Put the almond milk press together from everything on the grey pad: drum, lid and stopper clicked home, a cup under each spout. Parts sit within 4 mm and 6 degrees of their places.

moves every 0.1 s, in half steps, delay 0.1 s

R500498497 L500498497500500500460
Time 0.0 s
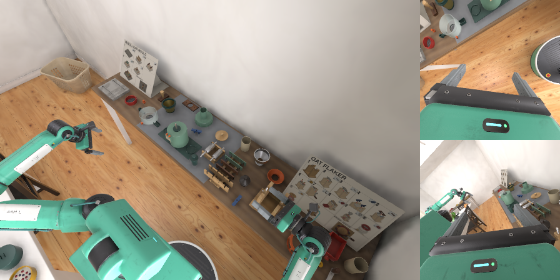C554 R554689322432508573568543559110e573763238 L369712400525590536523531408110e309666299

L505504511501498498460
L514516529501494498460
L521528554501488496460
L530538575501482491474
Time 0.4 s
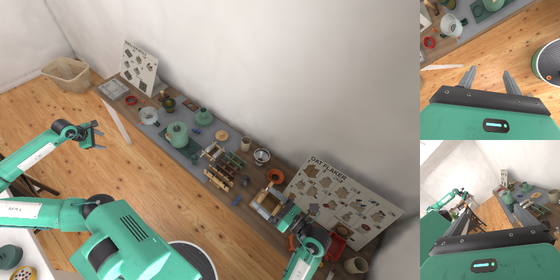C554 R554689322432508573568543559110e574763238 L372716407525589538528531409043e309665307

L535544586502476490500
L536544589502472490500e508516596
L536544589502470487500
L536544589503468485500
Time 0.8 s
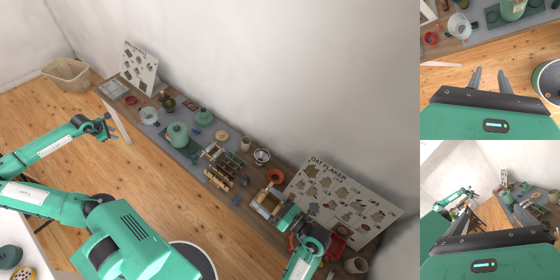C554 R554689322432508573568543559110e574763238 L379726426525587543548527416038e311668328

L534542587505466486500
L533540585505466486500
L533538582503466485500
L531538581503464485500
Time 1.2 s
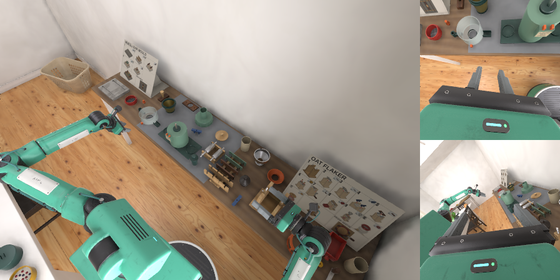C554 R553689322432508573568543559110e574763238 L387736446523584550570522432038e316675347

L533538582506464485500
L532540583505466486500
L532540583503466485500
L532540586503466485500
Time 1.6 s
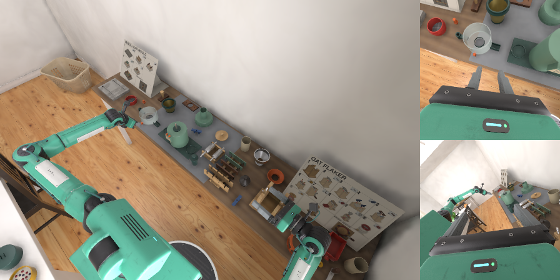C554 R553689322432508573568543559110e574763238 L394745464518580557587513452038e324685363

L534542587505466486500
L536542589505468486500
L534542590504472488500
L533542589504474491500e576554563
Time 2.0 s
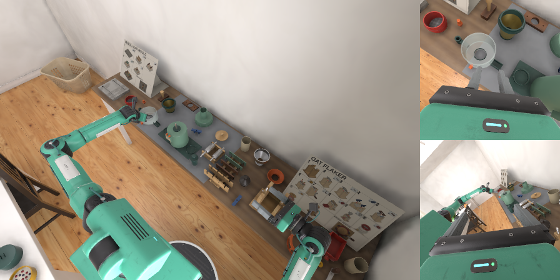C554 R553689322432508573568543559110e574763238 L401756484513578561596504474038e337698378

L531538581503480492500e574544554
L528530568503486495500e570538547
L522522552502492497500
L515514538
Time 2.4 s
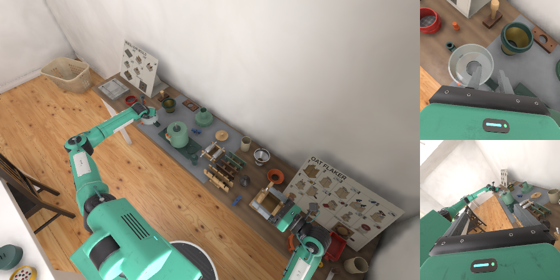C554 R554689323432508573568543559110e573763238 L408764500510577563599500485038e352707388

L507506522
hold
hold
hold
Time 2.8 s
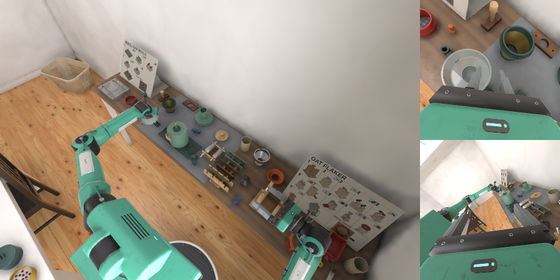C554 R553689322432508573568543559110e573763238 L408765503510577563599500485038e355708389

hold
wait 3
L501494496
hold
L501494496
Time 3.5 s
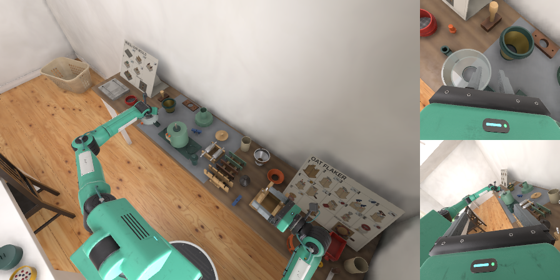C554 R553689322432508573568543559110e573763238 L408765503510577564599500485038e355708389

hold
hold
L504510508
L507526515501498498500
L506540509
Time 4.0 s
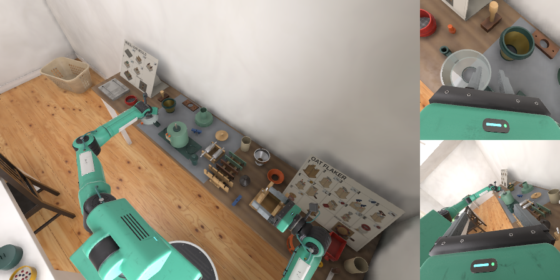C554 R553689322432508573568543559110e573763238 L409768505510576564599499485038e357710390

L502544501500500500500
L501536496
L500522497
L500512497
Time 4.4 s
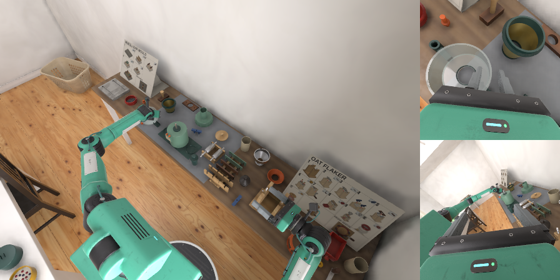C554 R553689322432508573568543559110e573763238 L409776505510577564599499486038e359713391

hold
hold
L500494497500500500462
hold
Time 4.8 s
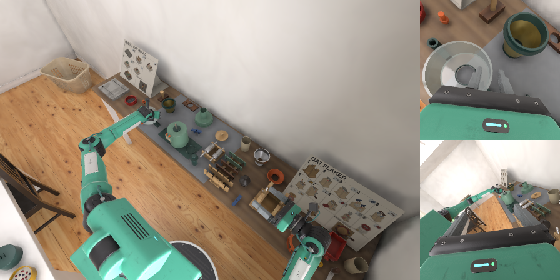C554 R553689322432508573568543559110e573763238 L409777505510577563599499486027e359713391

hold
hold
L502494497
L502474497
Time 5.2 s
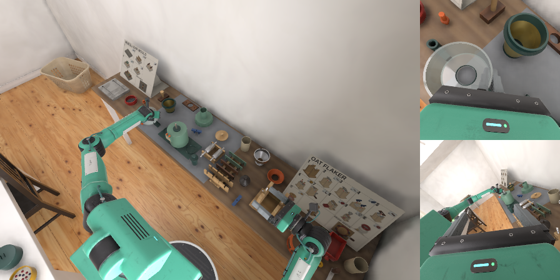C554 R553689322432508573568543559110e573763238 L409777505510577563599499486007e359713391

L502448497
L506418492
L513400485
L523394477
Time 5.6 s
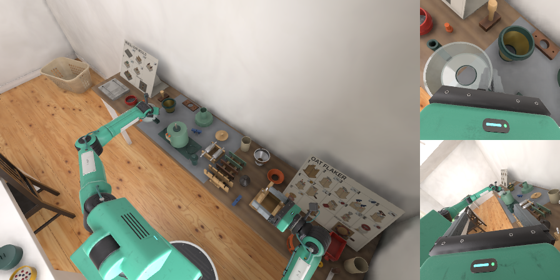C554 R553689322432508573568543559110e573763238 L411762504510577563599499486007e356708390

L532398471
L542406464
L551414455500498500500e503474507
L558422448
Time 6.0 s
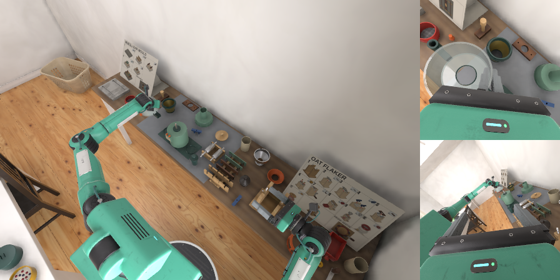C554 R553689322432508573568543559110e574764238 L420742496510577563599499486007e354702390

L563428444
L570438442
L574446437
L576454434
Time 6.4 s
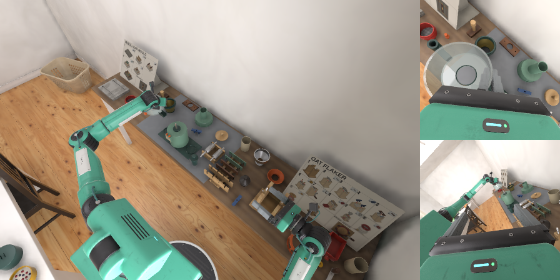C554 R553689322432508573568543559110e574764238 L434729484509577563599499487007e356700392

L580460431
L583468431
L583478431
L581490430502498501500
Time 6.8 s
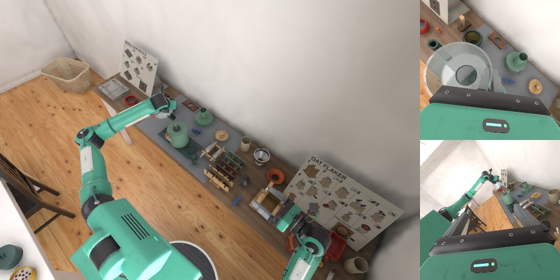C554 R554689322432508573568543559110e574764238 L451723470509577563599499487007e364700395

L580502431e549506520
L570518439
L554534450
L531552470
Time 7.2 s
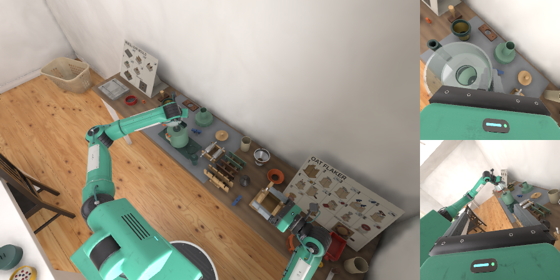C554 R554689322432508573568543559110e573763238 L467727457509576564599499488007e373703399

L511560488
L501550496
L498534496
L498514496
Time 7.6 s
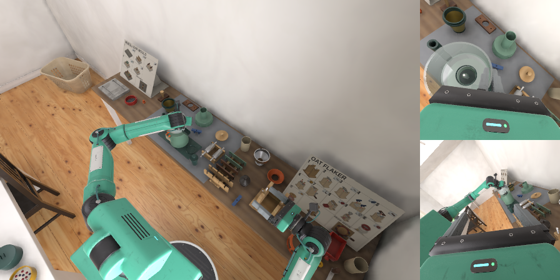C554 R553689322432508573568543559110e573763238 L468738456509576564599499488007e373707398

hold
L500496497
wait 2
L496500495500504503500
L495504494499506504500
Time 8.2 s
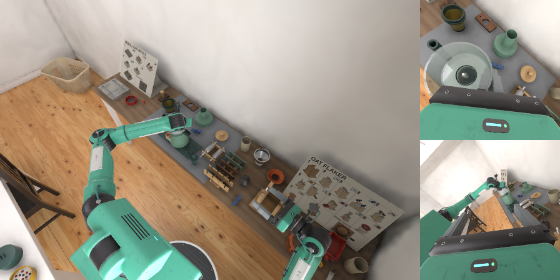C554 R554689322432508573568543559110e573763238 L468739456509577564599499487007e373707398

L496506495
L498508496
L500510497
L500510497
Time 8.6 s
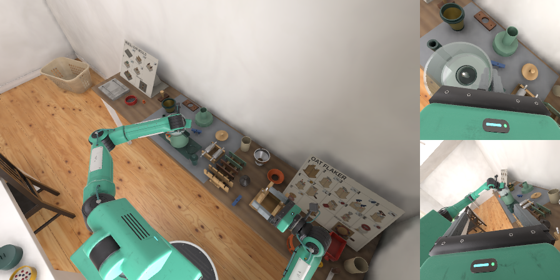C554 R554689322432508573568543559110e573763238 L467741455509577563599500485007e372708398

L500510497
L497508498
hold
hold
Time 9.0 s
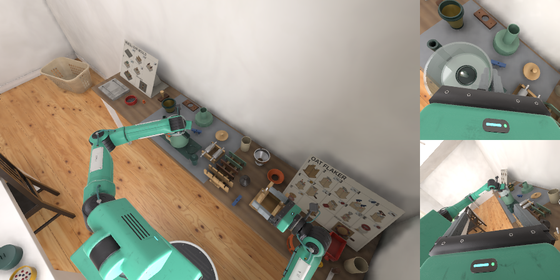C554 R554689322432508573568543559110e573763238 L467744455509577563599500485007e372709397

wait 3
L498498499
hold
hold
L498500499500500500519
hold
hold
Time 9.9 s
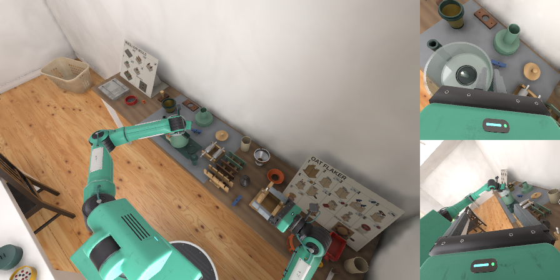C554 R554689322432508573568543559110e573763238 L467744455509577563599500485026e372709397

hold
L500488497500500500540
L500472497500500500540
L497460498500500500540
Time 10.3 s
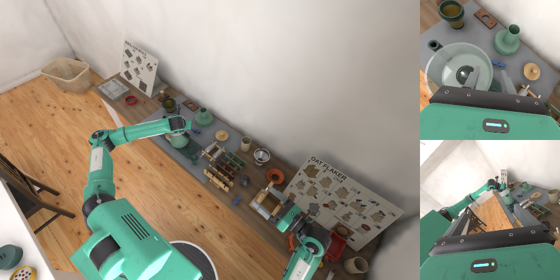C554 R554689322432508573568543559110e573763238 L467742455509577563599500485066e372708398

L491456499500500500540
L477462498500500500529
L457474499501500498500
L445486498e451480483
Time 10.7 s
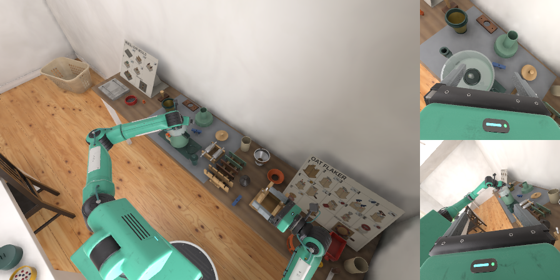C554 R554689322432508573568543559110e573763238 L462734455510577563599500485110e367705396

L443496497
L457500499
L477504498
L491510499
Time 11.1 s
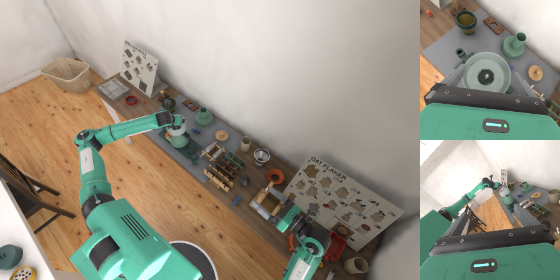C554 R553689322432508573568543559110e574763238 L453735455510577563599499485110e359702393

L497516498
L498516499
L498520499
L498524499
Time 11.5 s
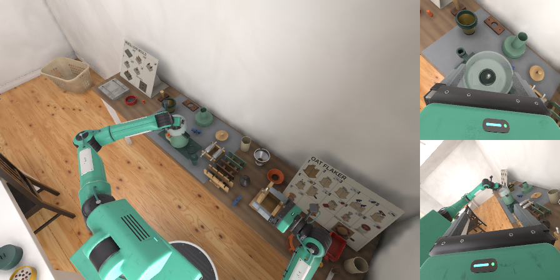C554 R554689322432507573568543559110e573763238 L453736455510576564599499485110e359703392

L498528499
L498530499
hold
hold
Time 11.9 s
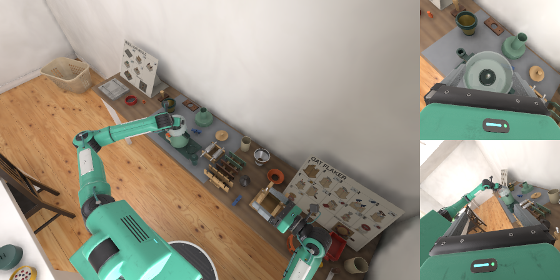C554 R554689322432507573568543560110e573763238 L453736455510575565599499485110e358703392

L498514499
L497498500
L497478500
L496458502496500499500
L483452507492502501500
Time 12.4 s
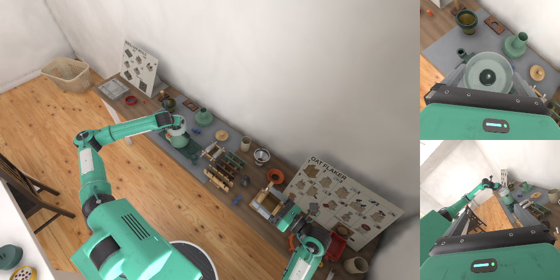C554 R554689323432508573568543559110e574763238 L453733456510577563599499485110e359702393

L467458519486506502500
L459468527484508501500
L456480528484508501500
L462486522489506502500
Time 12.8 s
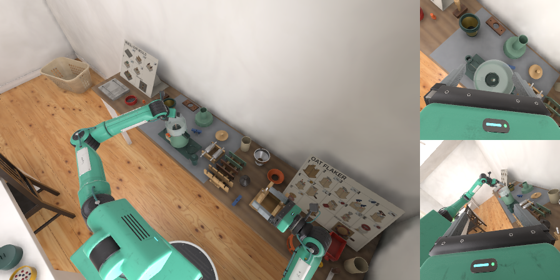C554 R554689322432508573568543559110e574763238 L445726461512583555598499480110e356699391

L474488516493502503500
L487494505497500500500
L496496499
hold
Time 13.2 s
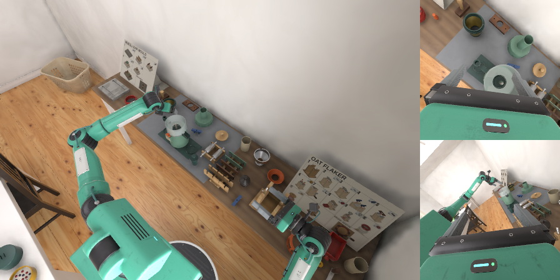C554 R554689322432508573568543559110e574763238 L441724464512586550598498479110e355698391

hold
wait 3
L502498497
hold
hold
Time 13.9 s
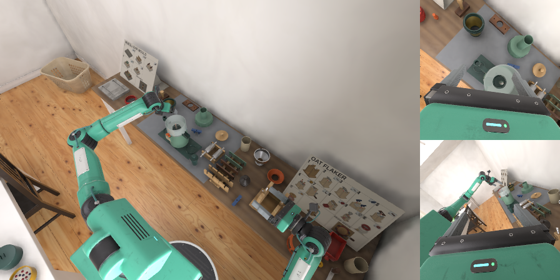C554 R554689322432508573568543559110e574763238 L441724464512585551598499479110e355698391

hold
B500502500
B502506499
B504512499
B505519498
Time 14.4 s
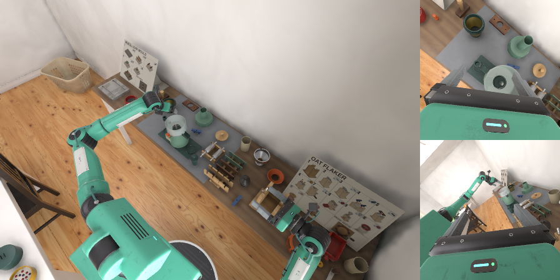C554 R552689324432507573568543559110e572763240 L440724466512585551598499479110e354698394

B507526498
B509533497
B510539497
B512544496
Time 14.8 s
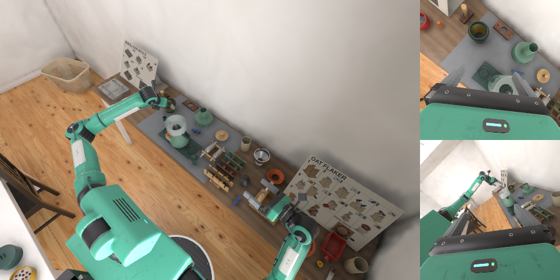C554 R544689334432507573569543559110e563763250 L433724477513585551597499478110e346698406

B513549496
B514553495
B516557495
B517561494
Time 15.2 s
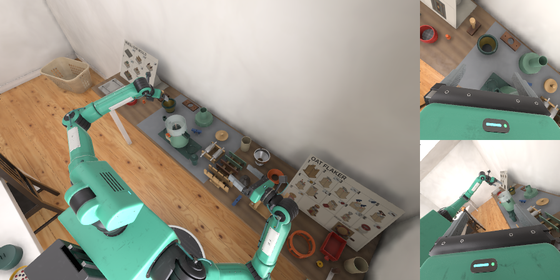C554 R530689352434508574569543558110e548763267 L421724496513585550597499476110e334698426

B517564494
B518567494
B519568494
B519569494
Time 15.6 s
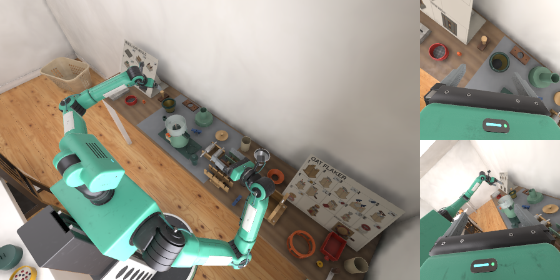C554 R514689374435508576571543556110e530763289 L407724521515585550597498475110e319698452

B519570494
B519569494
B518568494
B518566494
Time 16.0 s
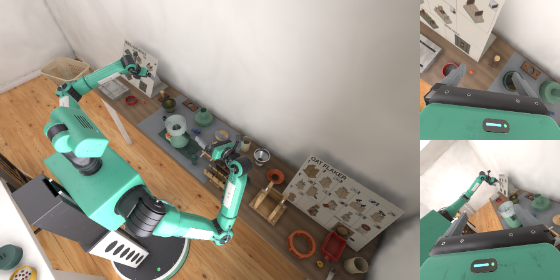C554 R497689398436508577572543555110e511763313 L393724546515585550596498473110e303698479

B518564494
B517561495
B516558495
B514554495
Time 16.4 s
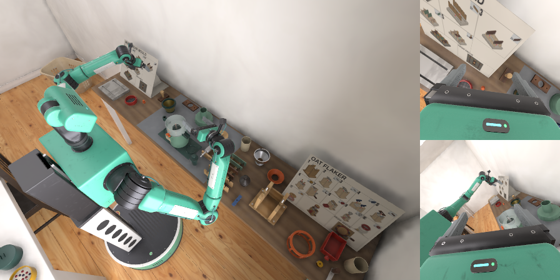C554 R482689420438508578573543554110e495763334 L381724570516585549596498471110e290698504

B513549496
B512543496
B511538496
B509532497
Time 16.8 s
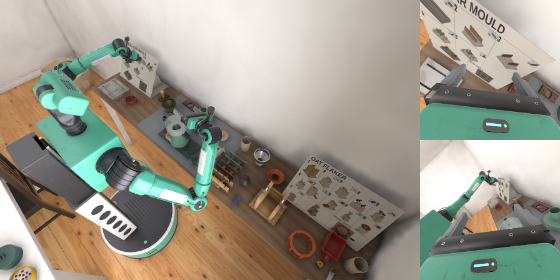C554 R471689435439508579573543553110e484763349 L372724586517585549595498470110e280698522

B507526498
B505520498
B503513499
B501506500
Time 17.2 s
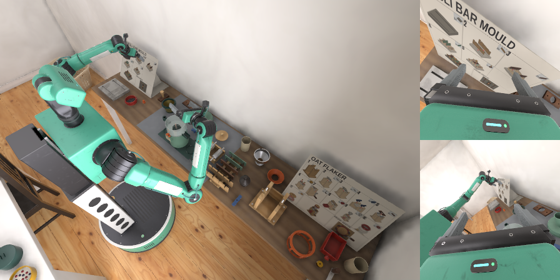C554 R466689443439508579574543553110e478763356 L368724594517585549595498469110e276698530

hold
hold
hold
hold
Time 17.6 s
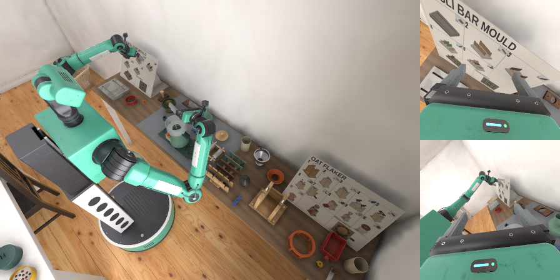C554 R467689442439508579573543553110e478763357 L368724594517585549595499469110e276698530

hold
hold
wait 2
R500500500
R499500504497500498500
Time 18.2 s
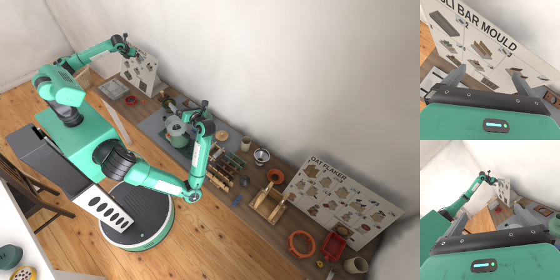C554 R467689443439508579573543553110e478763357 L368724594517585549595499469110e276698530

R500502510492502497500e518484498
R501504516491502496500e525476493
R504506522487504494500e530468492
R506508526483506493500e536460491
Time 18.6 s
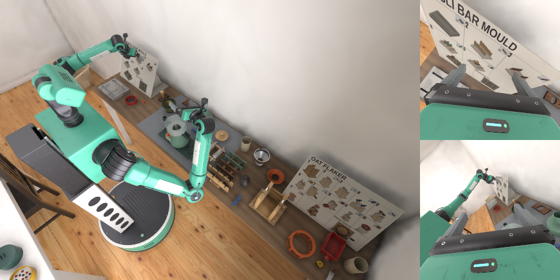C554 R467690446440514579575544549110e483758356 L368724594517585549595499469110e276698530

R509512529480508491500e540454489
R515518530478510489500e543448484
R523524530475514490500e545440478
R531530529474518489500e546432473
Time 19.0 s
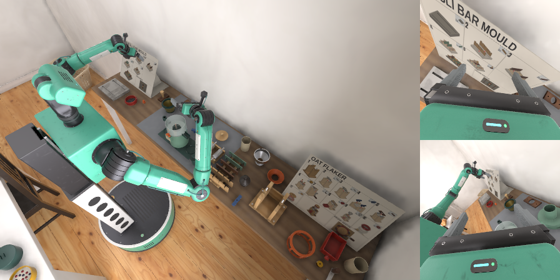C554 R469693453447531579581545537110e493747352 L368724594517585549595499469110e276698530

R543534525472522485500e543426469
R558538519472526485500e541420465
R574544510470530484500e538416456
R590548497470536484500e531412449
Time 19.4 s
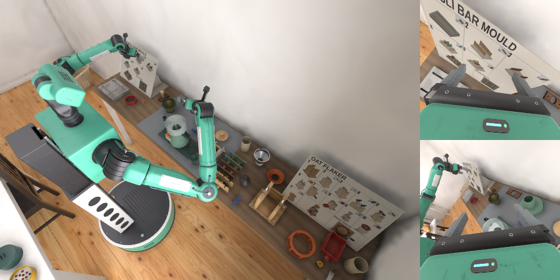C554 R480702459465553577590542512110e502730344 L368724594517585549595499469110e276698530

R608546483473540483500e523410443
R623546464474544482500e515410437
R638544446475548483500e505414433
R651540428476552486500e498420433
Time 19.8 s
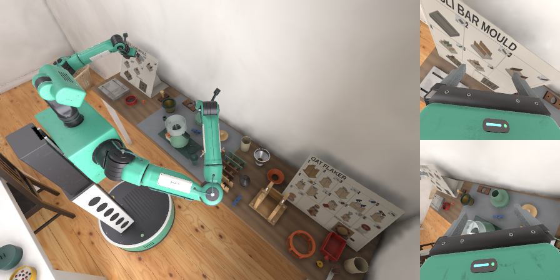C554 R505713454496571570593529476110e505710330 L368724594517585549595499469110e276698530

R661538410479554488500e492426435
R668536393482556490500e484438432
R668534371485558490500e479448436
R665532352487560491500e476456440
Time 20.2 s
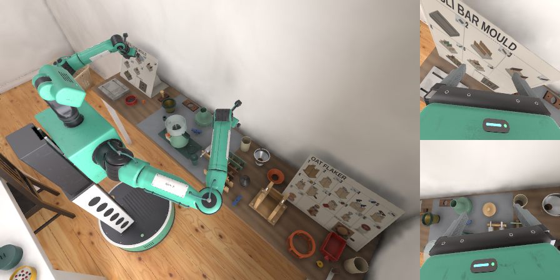C554 R541721433528580553576515437110e502696314 L368724594517585549595498469110e276698530

R660532338490560493500e475466446
R654532329493558495500e476474454 Le505496503
R644532320495558497500e479482461
R630530311496556495500e480488466 Le507508505
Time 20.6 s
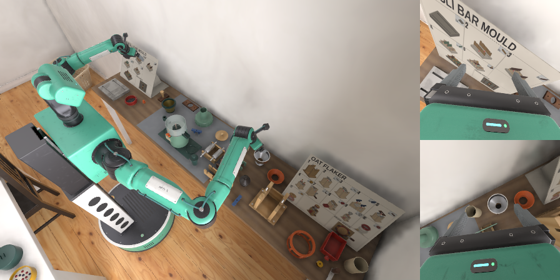C554 R576729397550581530542508410110e496690303 L368724594517585549595499469110e276697530

R612530305496554495500e480492473
R593530304496552495500e482500473
R572532306495548497500e483500476
R553532310495544497500
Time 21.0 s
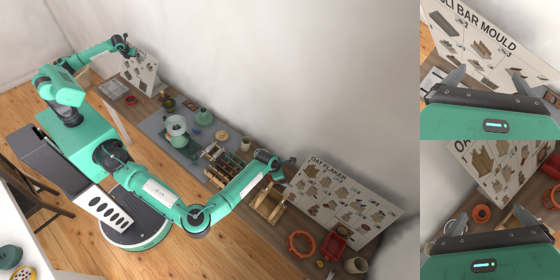C554 R599737355560580506503504400110e491689296 L368724594517585549595499469110e276698530

R538530321496542495500
R524530334496538495500
R512528350495534497500
R504526366495530497500e489510488
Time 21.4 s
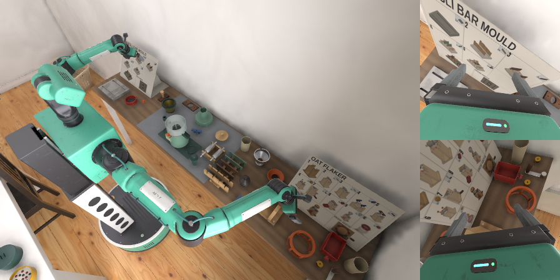C554 R607744316560578485473502404110e487690291 L368724594517585549595499469110e276698530

R497522386495524497500e491510491
R495520403496520499500e495506494
R492516424496516499500e497500498
R490510444498512499500e497500498
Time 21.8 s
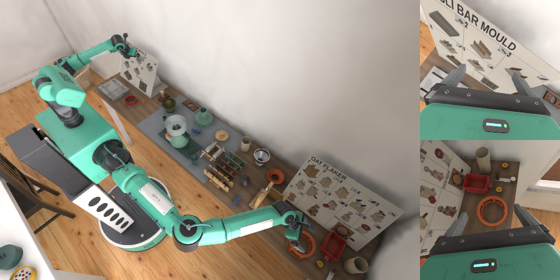C554 R606749292557577472457499410110e485691289 L368724594517585549595499469110e276699530

R494504464498508499500
R494502481e500502503
R496500495e500502503
Re502502504
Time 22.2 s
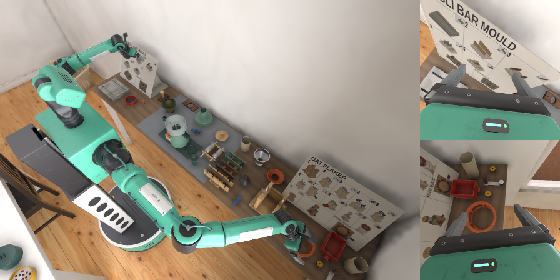C554 R605751285556576468453498412110e485691288 L368724594517585549595499469110e276699530

Re502500504
Re502500504
hold
hold
R497514500500500500460
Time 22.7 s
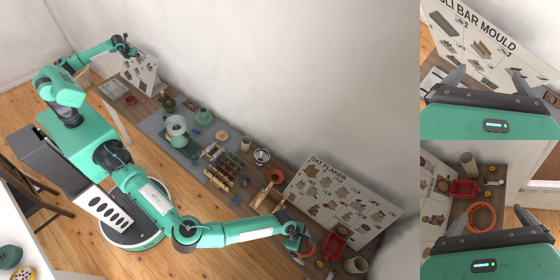C554 R606751285556576468453498412110e485691288 L368724594517585549595499469110e276699530

R497532500500502500460
R496544502501502498460
R496546502503500500460
R494536501502500501474
